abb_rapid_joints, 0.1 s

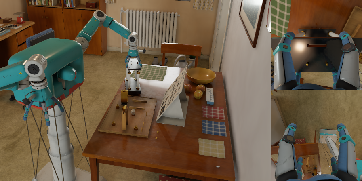R joints 87 101 -59 100 112 -110 -115, 359 -483 1209, -1 0 -100, -76 65 1, 126, tips 0 -73 123, 72 0 123, 0 72 123, -72 0 123. L joints 51 117 -82 99 -68 60 -27, 270 649 966, 1 0 -100, 96 -28 1, 126, tips 0 77 120, 77 0 120, 0 -76 120, -75 0 120. Torso joints 477. Base. Camera 1064 -1227 1847, -33 81 -48, 92 39 2
T_ROB_R: MoveAbsJ [86.7,100.7,-59.3,99.6,112.0,-110.5,-115.5], vmax, fine, tool0;
T_ROB_R: g_MoveTo 126.1;
T_ROB_R: Set_thumb [0.0,-72.6,123.2];
T_ROB_R: Set_index [72.4,0.0,123.3];
T_ROB_R: Set_middle [0.0,72.4,123.3];
T_ROB_R: Set_ring [-72.4,0.0,123.3];
T_ROB_L: MoveAbsJ [51.4,117.4,-82.1,99.1,-68.2,59.5,-27.4], vmax, fine, tool0;
T_ROB_L: g_MoveTo 126.1;
T_ROB_L: Set_thumb [0.0,77.4,119.9];
T_ROB_L: Set_index [76.8,0.0,119.7];
T_ROB_L: Set_middle [0.0,-76.0,120.2];
T_ROB_L: Set_ring [-75.4,0.0,120.3];
Set_torso [477.2];
Set_base [0.0,0.0,0.0];

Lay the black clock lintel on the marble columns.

T_ROB_R: MoveAbsJ [86.6,100.8,-59.3,99.5,112.0,-110.4,-115.6], vmax, fine, tool0;
T_ROB_L: MoveAbsJ [51.5,117.7,-81.8,99.2,-67.9,59.9,-27.6], vmax, fine, tool0;
T_ROB_L: g_MoveTo 124.7;
T_ROB_L: Set_thumb [1.0,45.6,126.8];
T_ROB_L: Set_index [30.9,7.0,125.7];
T_ROB_L: Set_middle [4.0,-40.7,127.3];
T_ROB_L: Set_ring [-41.2,7.0,126.5];
